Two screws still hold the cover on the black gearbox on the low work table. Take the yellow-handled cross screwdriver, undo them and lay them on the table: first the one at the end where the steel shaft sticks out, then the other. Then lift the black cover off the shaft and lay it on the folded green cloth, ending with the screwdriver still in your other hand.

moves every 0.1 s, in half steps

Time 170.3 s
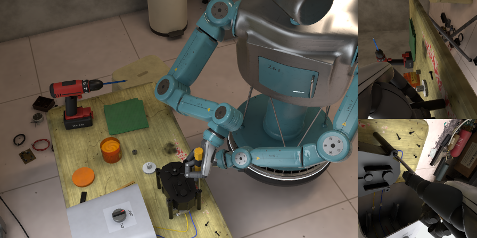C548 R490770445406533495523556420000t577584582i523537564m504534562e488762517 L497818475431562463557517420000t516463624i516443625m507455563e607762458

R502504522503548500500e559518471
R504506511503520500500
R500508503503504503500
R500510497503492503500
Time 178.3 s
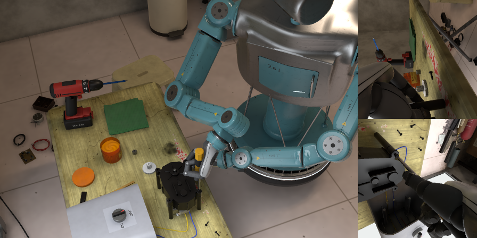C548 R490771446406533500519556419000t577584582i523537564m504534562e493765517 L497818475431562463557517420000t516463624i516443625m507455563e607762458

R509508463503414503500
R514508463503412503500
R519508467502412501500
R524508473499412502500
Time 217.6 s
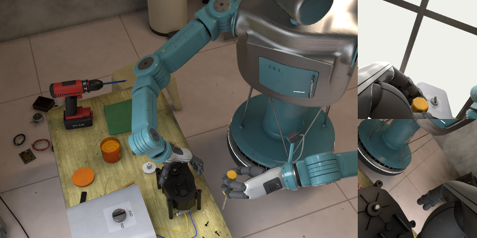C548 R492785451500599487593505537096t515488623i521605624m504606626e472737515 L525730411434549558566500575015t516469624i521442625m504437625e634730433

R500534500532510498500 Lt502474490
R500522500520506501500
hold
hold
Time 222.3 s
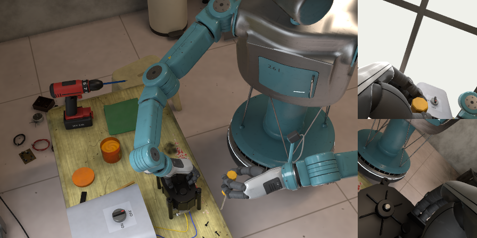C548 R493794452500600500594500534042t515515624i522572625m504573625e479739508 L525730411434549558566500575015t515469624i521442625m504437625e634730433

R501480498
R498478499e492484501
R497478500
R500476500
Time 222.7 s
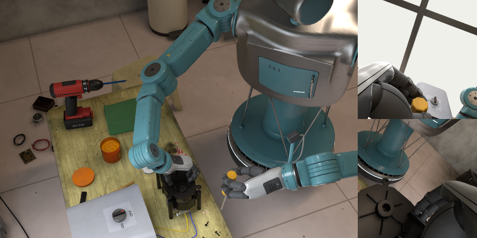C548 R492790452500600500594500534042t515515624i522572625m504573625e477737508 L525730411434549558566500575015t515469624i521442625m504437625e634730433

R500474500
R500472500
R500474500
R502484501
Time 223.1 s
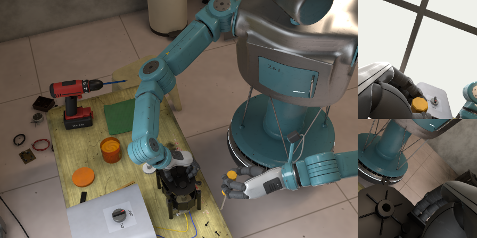C548 R493784451500600500594500534042t515515624i522572625m504573625e476735509 L525730411434549558566500575015t515469624i521442625m504437625e634730433

hold
R500500500
hold
R499500504500504500500
R490498528500516500500
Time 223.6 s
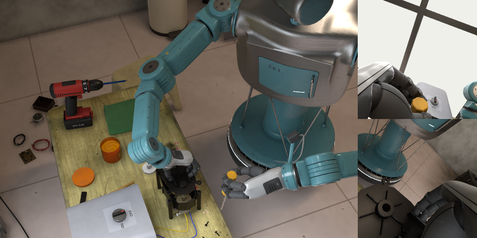C548 R493784452500600500594500533042t515515624i522572625m504573625e476735509 L525730411434549558566500575015t515469624i521442625m504437625e634730433

R482498557500530500500
R478496572500536500500
R479496573501538498500
R479496573501538498500
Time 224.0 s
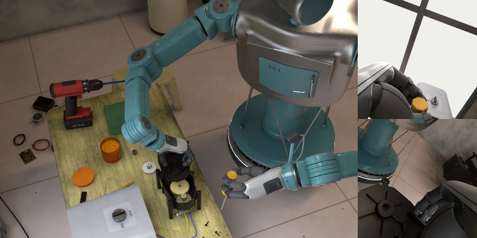C548 R488784465499600500600501509042t515515624i522572625m504573625e464738529 L525730411434549558566500575015t515469624i521442625m504437625e634730433

R479496573501538498500
R479494573500538500500e469480609
R479496573501536498500e475470608
R481502575501536498500
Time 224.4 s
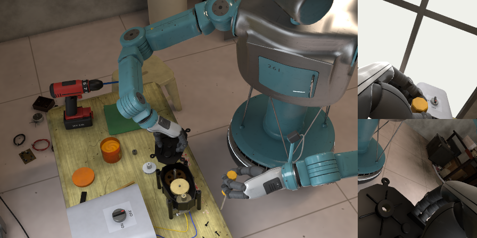C548 R484783481499600500598501481042t515515624i522572625m504573625e457735552 L525729411434549558566500575015t515469624i521442625m504437625e634730433

R482510573501538498500
R483516576500538500500
R484520577498538499500
R484524577500536500500
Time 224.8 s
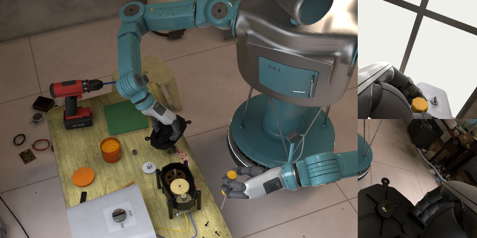C548 R480786497500600500589500454042t515515624i522572625m504573625e456725574 L525730411434549558566500575015t515469624i521442625m504437625e634730433

R487526577501536498500t503528494i499483496
R487526577501538498500
R486528578500538500500
R485526576500536500500
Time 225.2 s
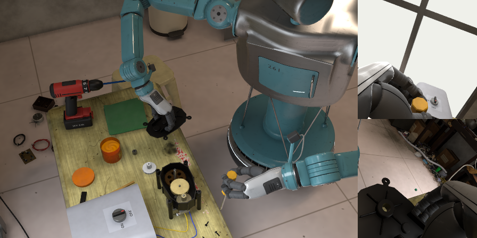C548 R477792514500600500573500431042t515515624i521572625m504573625e460708589 L525730411434549558566500575015t515469624i521442625m504437625e634730433

R485526576500536500500
R484528577500538500500
R480528579500538500500
R474530577500536500500
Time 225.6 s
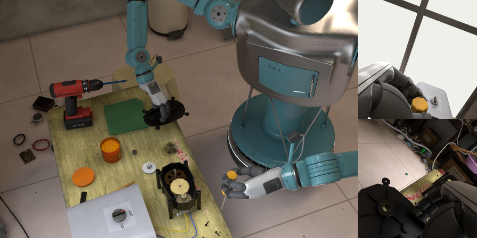C548 R474798530500600500551500414042t515515624i521572625m504573625e466697597 L525730411434549558566500575015t515469624i521442625m504437625e634730433

R468532575500536500500e534508553 Lt503474489m500511495
R465534575502536501500e541524561
R467536576503536500500e547532563
R467538576501536498500e549538557
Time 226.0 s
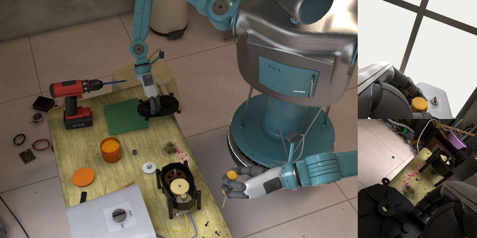C548 R466805546500600500526500403042t515515624i521572625m504573625e474701609 L525730411434549558566500575014t516469623i521442625m504437625e634730433

R464534574500534500500e551536554
R457528566500528500500e543536542
R450524555500522500500
R442518540500516500500
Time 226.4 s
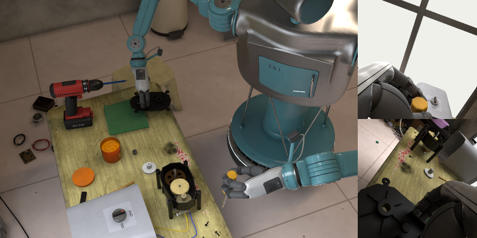C548 R457812560500600500505500400042t515515624i521572625m504573625e483709618 L525729411434549558566500575014t516469623i521442625m504437624e634729433

R438512529502510501500e503532503
R442508518e492528494
R451506507e481520485
R454504496500502500500 Lt501475490
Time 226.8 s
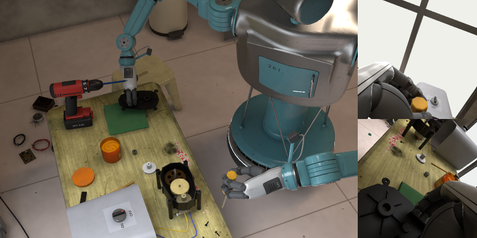C548 R445814564500600500501500400042t515515624i521572625m504573625e482715617 L524730411434549558566500575014t516469623i521442625m504437624e634729433

R458504492
R475502493
hold
hold
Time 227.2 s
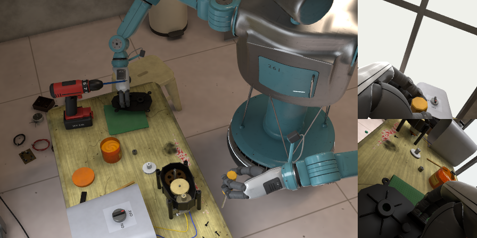C548 R439814563500600500500500400042t515515624i521572625m504573625e479717614 L525730411434549558566500575014t516469623i521442625m504437624e634729433

R500500500
R498500499
R490502490
R482504478
R480504471
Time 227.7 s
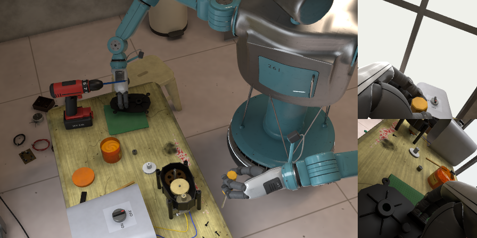C548 R437815560500600500500500400042t515515624i521572625m504573625e477718613 L525730411434549558566500575014t516469623i521442625m504437624e634729433

R480504471
R483504476
R487506482
R493506487
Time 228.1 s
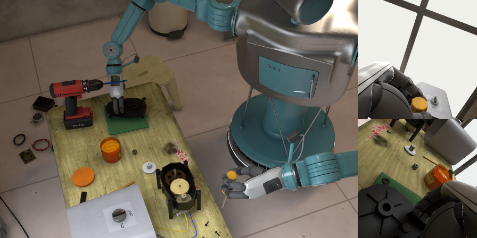C548 R434816555500600500500500400042t515515624i521572625m504573625e473719608 L524730411434549558566500575014t516469623i521442625m504437624e634729433

R496506492
R498506496
R498508499
hold
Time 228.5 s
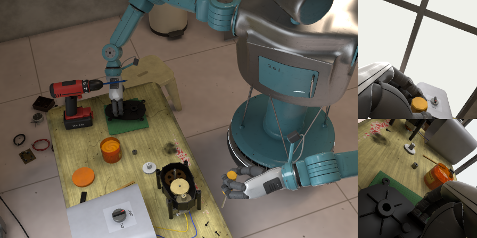C548 R433818554500600500500500400042t515515624i521572625m504573625e472720607 L525730411434549558566500575014t516469623i521442625m504437624e634729433

hold
R501504496
R502506491
R502508491
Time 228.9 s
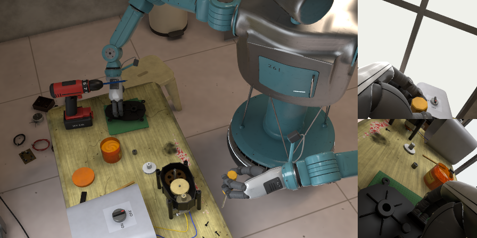C548 R433818553500600500499500400042t515515624i521572625m504572625e471720606 L525729411434549558566500575014t516469623i521442625m504437625e634729433

R504510495
R503512497
R503514497
Lt500475491m501511495
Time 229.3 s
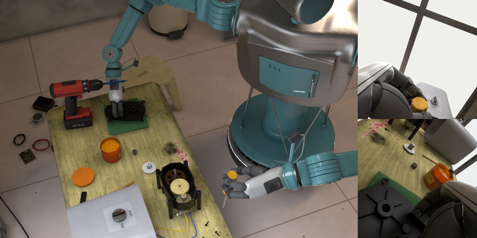C548 R433818552500600500499500400042t515514624i521571625m504571625e471720606 L525729412434549558566500575014t516469623i521442625m504437624e634730433

hold
hold
R502508501t501515498i500492498m500497499
R500502500t500501500i500500501m500499500
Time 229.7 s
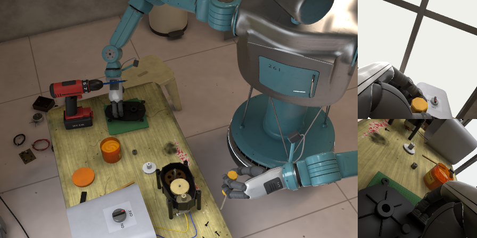C548 R433818552500600500499500400042t515514624i521571625m504571625e471720606 L525730411434549558566500575015t515469624i521443625m504437624e634730433

R500502500t500499500i500501500m500501500
Rt500498500i500501500m500501500
Rt500499500i500502500m500502500
Rt500498500i500503500m500503500
Rt500493500i500513500m500511500
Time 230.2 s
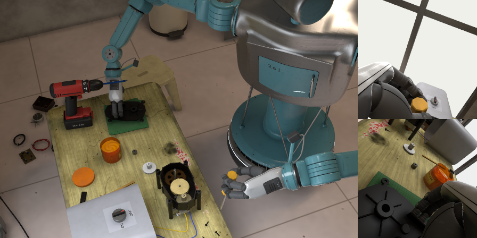C548 R433818552500600500500500400048t515510624i521572625m504574625e471720606 L525729411434549558566500575015t515469624i521443625m504437624e634730433

R500500503t500488500i500521500m500515501
R501494506489500501500i499522499m500513500
R500486510477500500500t500497500i499515499e533536532
R500482516472500500500t500503500i500501500e548552536 Le504496498
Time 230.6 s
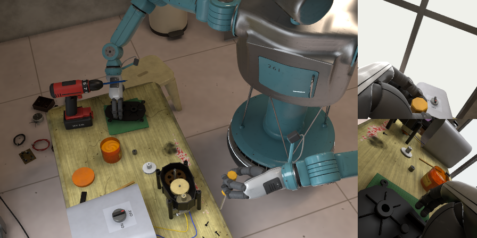C548 R433816553500600492500492400077t515500624i521595625m504589625e475723609 L525729412434549558566500575015t515469624i521443625m504437624e634730433

R500482523472500500500i500495501e550558533
R501480537476500501500t500503500i500493501e553550530
R504480549484500500500e547540525
R512472558493500499500e553520530
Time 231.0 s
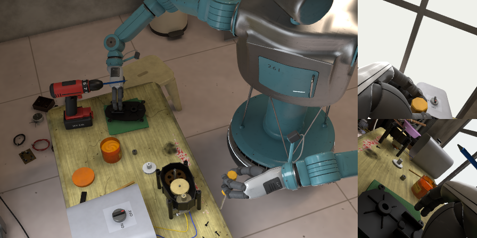C548 R433812560500597475500475403071t515504624i521590626m504589625e486734616 L524730411434549558566500575015t515469624i521443625m504437624e634729433

R524462566e552504534
R533456568503500500500e555484540
R537454569506500499500
R539452570508500499500
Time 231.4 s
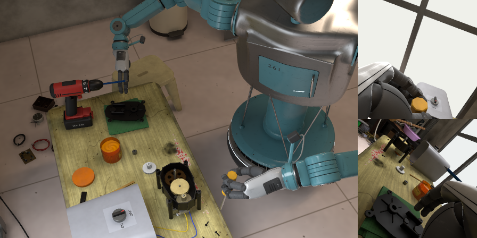C548 R440803574499597476500476403070t515504624i521589626m504589625e498731624 L525729411434549558566500575015t515469624i521443625m504437624e634728433

R535456564e537450527 Lt502474490i499514494
R523472539504500498500
hold
hold
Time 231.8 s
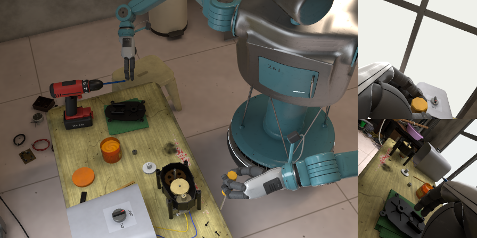C548 R445797583500598479499479402070t515504624i521589626m504589625e503724628 L525730411434549558566500575015t515469624i521443625m504437624e634729433

hold
hold
R500500500
hold
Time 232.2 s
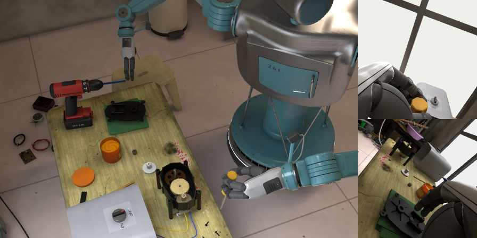C548 R445797583500598479499479402070t515504624i521589626m504589625e503724628 L525730411434549558566500575015t515469624i521443625m504437624e634729433

hold
hold
hold
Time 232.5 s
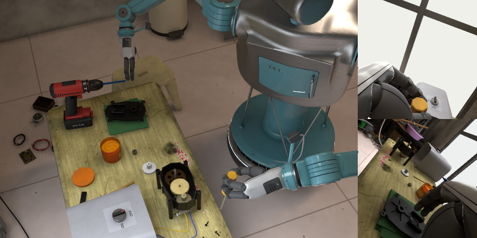C548 R444797583500598479499479402070t515504624i521589626m504589625e503724628 L525730411434549558566500575015t515469624i521443625m504437624e634729433

hold
hold
hold
hold
hold
hold
hold
hold
hold
hold
hold
Lt503474490m501512495
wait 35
Lt504474490i499514495
hold
hold
hold
hold
hold
hold
hold
hold
hold
hold
Lt501474490m500511495
hold
hold
hold
hold
hold
hold
hold
Lt500475490i499514494
hold
hold
hold
hold
hold
hold
hold
hold
hold
hold
hold
hold
Lt499475490m501511495
hold
hold
hold
hold
hold
hold
hold
hold
hold
hold
hold
Lt502475490
hold
hold
hold
hold
hold
hold
hold
hold
hold
hold
hold
hold
hold
hold
hold
hold
hold
hold
hold
Lt503475490i499512495
hold
hold
hold
hold
hold
hold
hold
hold
hold
hold
hold
hold
hold
hold
hold
hold
hold
hold
hold
hold
hold
hold
hold
hold
hold
hold
hold
hold
hold
hold
hold
hold
done
